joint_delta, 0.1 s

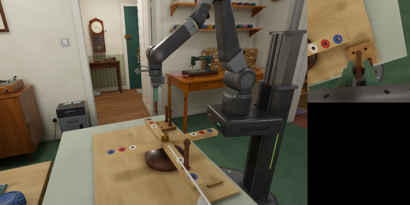R joints -8 30 97 0 53 9, 494 -6 187, 0 -1 -100, 0 -100 1, 20. Torso joints 451. Base. Camera 569 852 470, -7 -94 -33, -100 8 -3

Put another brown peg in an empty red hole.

R447516446504539551480 B500500500
